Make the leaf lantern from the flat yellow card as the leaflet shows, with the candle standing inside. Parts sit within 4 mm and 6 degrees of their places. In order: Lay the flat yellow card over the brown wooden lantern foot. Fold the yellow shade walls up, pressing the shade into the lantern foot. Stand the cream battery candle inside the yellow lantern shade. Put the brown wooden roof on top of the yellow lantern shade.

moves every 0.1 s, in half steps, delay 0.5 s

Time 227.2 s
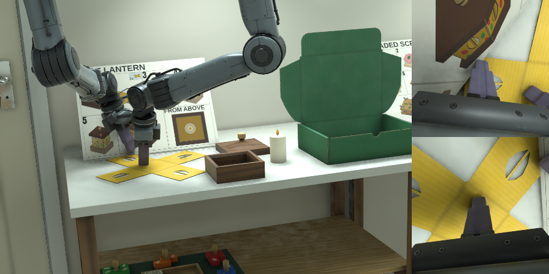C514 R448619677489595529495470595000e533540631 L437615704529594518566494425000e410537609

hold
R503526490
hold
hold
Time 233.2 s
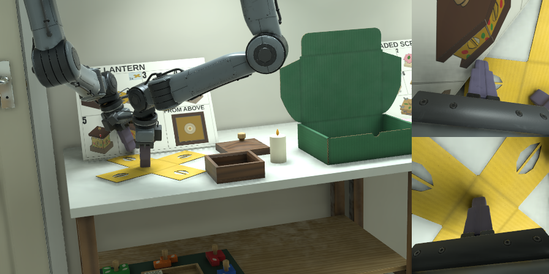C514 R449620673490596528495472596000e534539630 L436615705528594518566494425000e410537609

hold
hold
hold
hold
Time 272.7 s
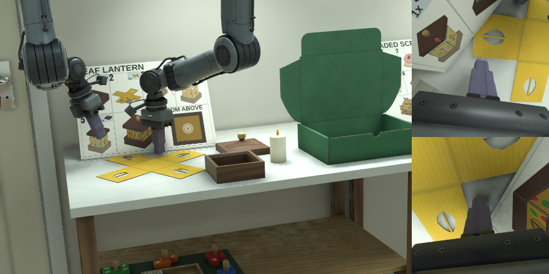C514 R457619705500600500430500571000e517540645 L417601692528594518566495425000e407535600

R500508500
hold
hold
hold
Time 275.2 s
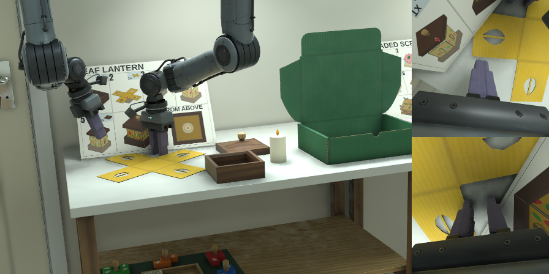C514 R457620705500600500430500571025e517540645 L417601692528594518566495425000e407535600

hold
R503502500500502500504
R503502500500504500500
R503502500500506500500
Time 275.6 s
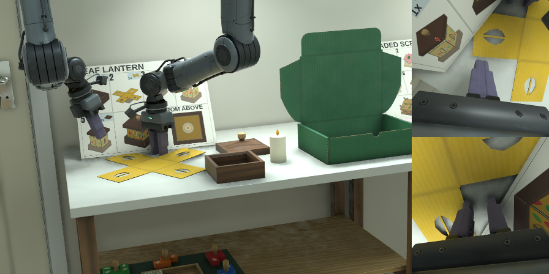C514 R457621705500600500429500571026e517540645 L417601692528594518566495425000e407535600

R503502500500506500500
hold
hold
hold
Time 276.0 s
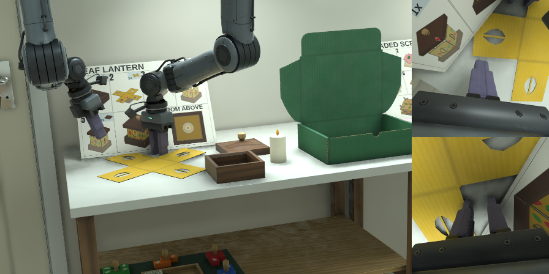C514 R457620705500600500430500572026e517540644 L417601692528594518566495425000e407535600

hold
hold
hold
hold
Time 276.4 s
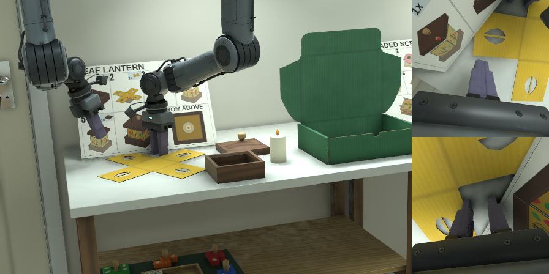C514 R457620705500600500432500574027e517540644 L417601692528594518566495425000e407535600

hold
R503502497500502500504
R504502498500504500500
R504502498498506499500
R504502498498506499500
R504502498500504500500
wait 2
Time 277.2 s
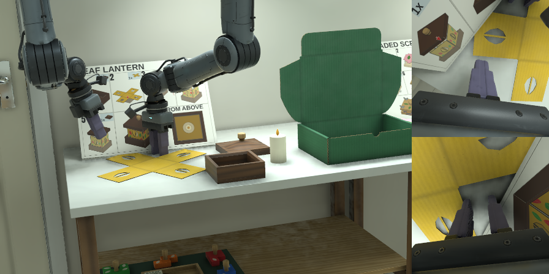C514 R457620705500600500433499574028e517540644 L417601692528594518566495425000e407535600

hold
hold
hold
hold
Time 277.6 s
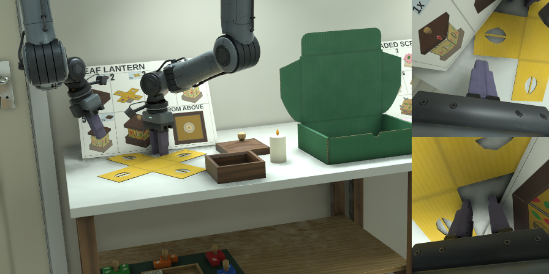C514 R458620705500600500435499576029e517540643 L417601692528594518566495425000e407535600

hold
R501500498
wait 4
R501502498500502500505
R503502500500504500500
R504502498500506500500
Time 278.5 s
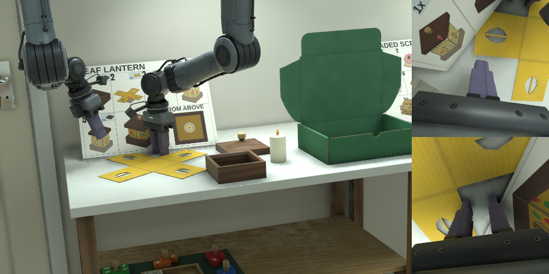C514 R458620705500600500436500577029e517540643 L417601692528594518566495425000e407535600

R505502497500506500500
R505502497498504499500
hold
R504502498498502499500
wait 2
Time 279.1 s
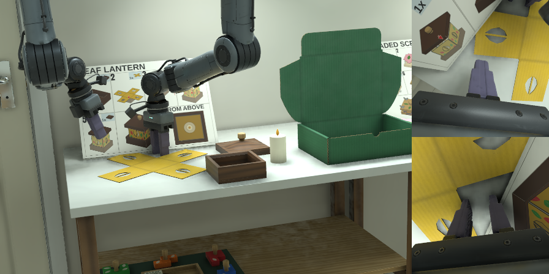C514 R458620705499600500438499578031e517540643 L417601692528594518566495425000e407535600

hold
hold
hold
hold
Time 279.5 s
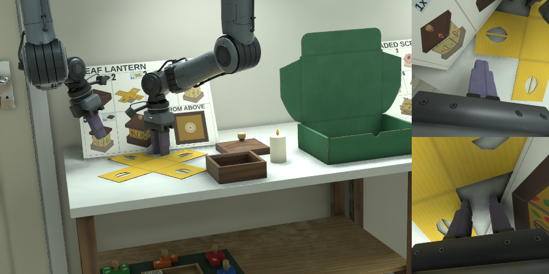C514 R458620705500600500440500580031e517540642 L417601692528594518566495425000e407535600

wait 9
R501502498
hold
hold
hold
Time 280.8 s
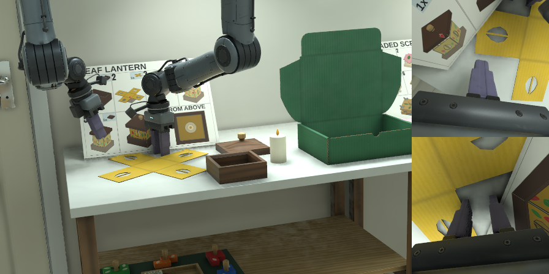C514 R459620705500600500440500580031e517540642 L417601692528594518566495425000e407535600

hold
hold
hold
hold
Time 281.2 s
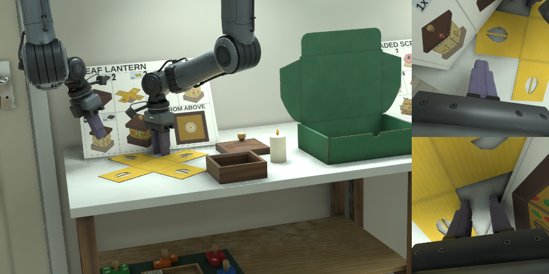C514 R459621705500600500440500580031e517540642 L417601692528594518566495425000e407535600

hold
hold
hold
hold
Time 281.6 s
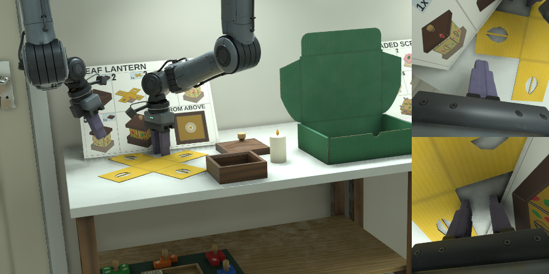C514 R459620705500600500440500580032e517540642 L417601692528594518566495425000e407535600

hold
hold
hold
hold
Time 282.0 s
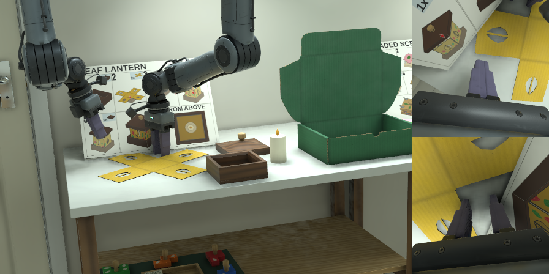C514 R459620705500600500439500580032e517540642 L417601692528594518566495425000e407535600

hold
hold
hold
hold
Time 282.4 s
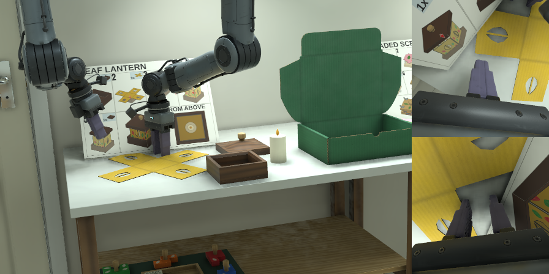C514 R459621705500600500440500580032e517540642 L417601692528594518566495425000e407535600

hold
hold
hold
hold
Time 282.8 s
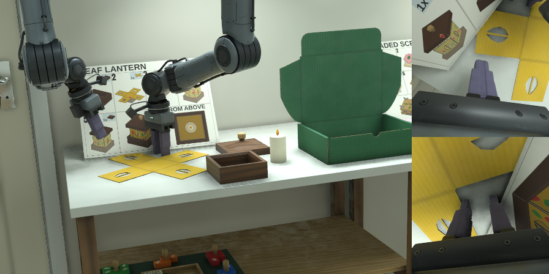C514 R459621705500600500440500580032e517540642 L417601692528594518566495425000e407535600

hold
hold
hold
hold
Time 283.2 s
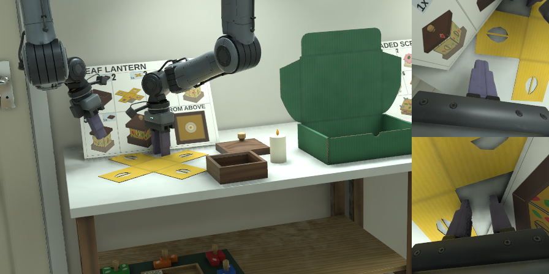C514 R459621705500600500440500580032e517540642 L417601692528594518566495425000e407535600

hold
hold
hold
hold
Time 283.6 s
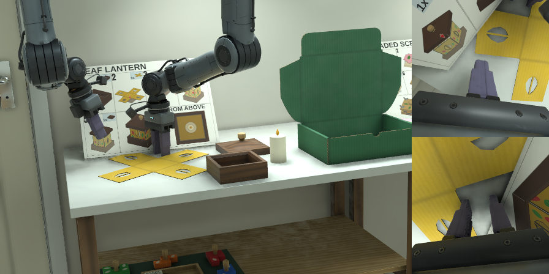C514 R459621705500600500440500580032e517540642 L417601692528594518566495425000e407535600

hold
hold
hold
hold
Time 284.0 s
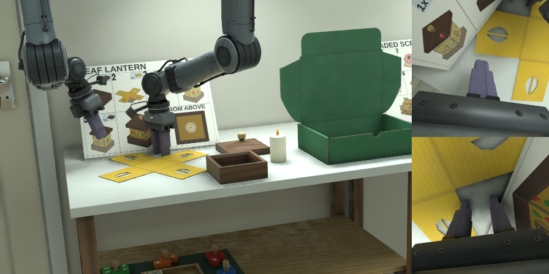C514 R459621705500600500440500580032e517540642 L417601692528594518566495425000e407535600

hold
hold
hold
hold
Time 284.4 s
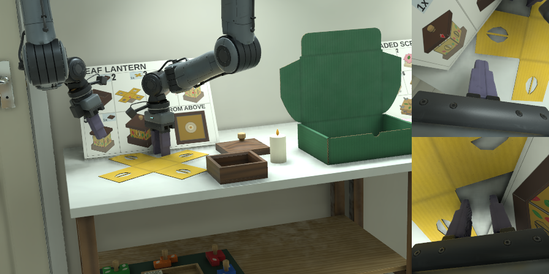C514 R459621705500600500440500580032e517540642 L417601692528594518566495425000e407535600

hold
hold
hold
hold
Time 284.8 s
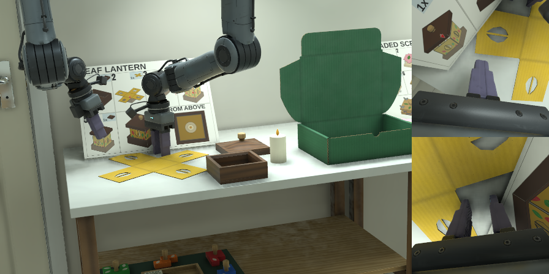C514 R459620705500600500440500580032e517540642 L417601692528594518566495425000e407535600

hold
hold
hold
hold
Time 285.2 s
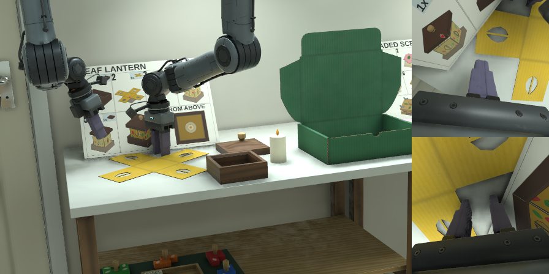C514 R459621705500600500440500580033e517540642 L417601692528594518566495425000e407535600

hold
R500502500500500500500
R500502500500502500500
R501502498500504500500
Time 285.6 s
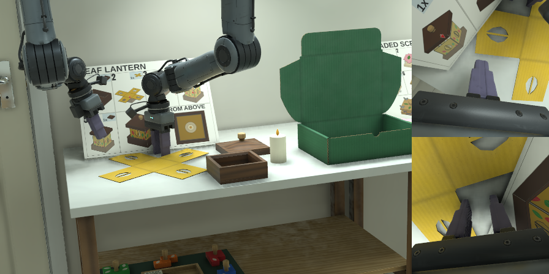C514 R459620705500600500440500580033e517540642 L417601692528594518566495425000e407535600

R501502498500506500500
hold
hold
hold
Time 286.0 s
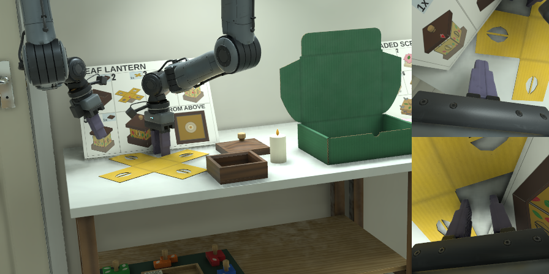C514 R459620705500600500440500580033e517540642 L417601692528594518566495425000e407535600

hold
hold
hold
hold
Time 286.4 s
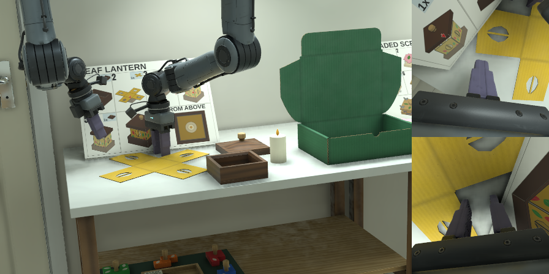C514 R459620705500600500442500582033e517540642 L417601692528594518566495425000e407535600

hold
hold
hold
hold
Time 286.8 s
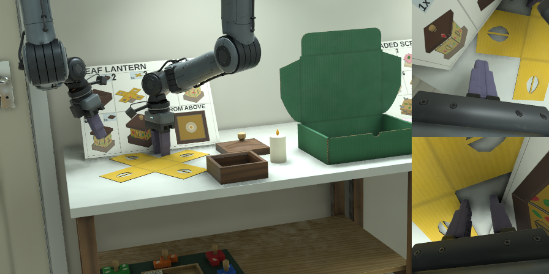C514 R459621704500600500442500582033e517540642 L417601692528594518566495425000e407535600

hold
R500502500
hold
hold
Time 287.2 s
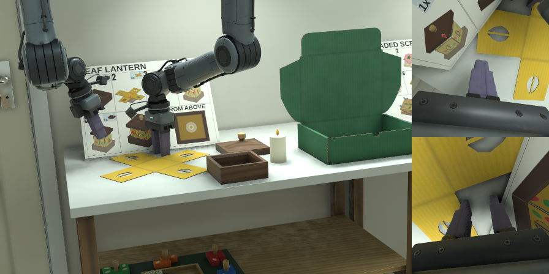C514 R459621704500600500442500582033e517540642 L417601692528594518566495425000e407535600

hold
R500502500500502500504
hold
R501502498500504500500
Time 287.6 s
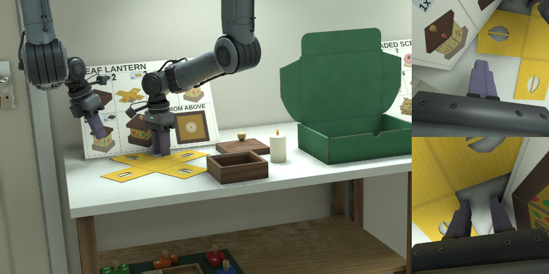C514 R459621704500600500442500582033e517540642 L417601692528594518566495425000e407535600

R500502497500504500500
hold
R501502496500502500500
hold
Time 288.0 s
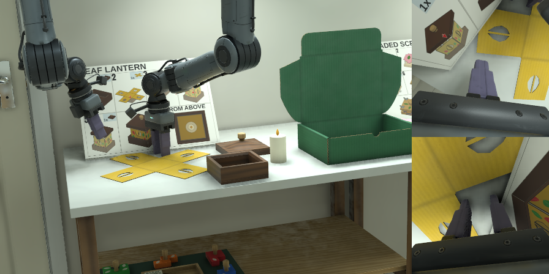C514 R459621704500600500443500582033e517540642 L417601692528594518566495425000e407535600

hold
hold
hold
hold
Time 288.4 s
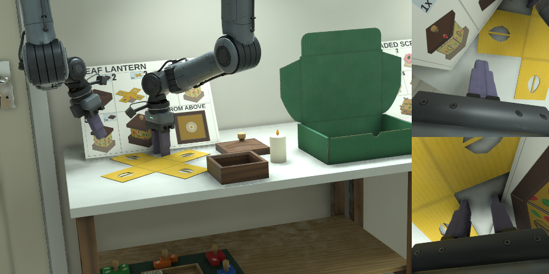C514 R459620704500600500445500583035e517540641 L417601692528594518566495425000e407535600

hold
hold
hold
hold
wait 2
